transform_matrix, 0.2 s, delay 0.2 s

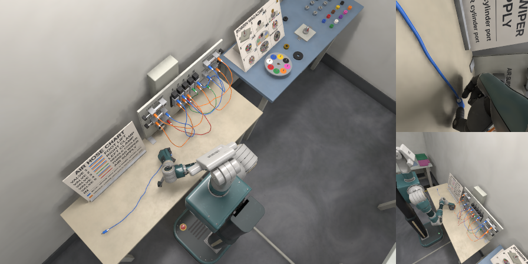R 419 -89 5, 3 -63 -77, 100 4 1, 10, tips 17 29 106, 18 65 108, 6 43 74, -10 40 66, -21 39 60. Base. Camera -30 269 1702, 23 -31 -92, -73 -68 4
matrix: -0.029 0.999 0.034 0.419 0.773 0.044 -0.633 -0.089 -0.634 0.008 -0.773 0.005; gripper: 0.010; thumb: 0.017 0.029 0.106; index: 0.018 0.065 0.108; middle: 0.006 0.043 0.074; ring: -0.010 0.040 0.066; little: -0.021 0.039 0.060
base: 0.000 0.000 0.000

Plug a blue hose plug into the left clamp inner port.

matrix: -0.027 0.999 0.034 0.419 0.772 0.043 -0.635 -0.091 -0.636 0.009 -0.772 -0.001; gripper: 0.006; thumb: 0.018 0.034 0.106; index: 0.019 0.059 0.108
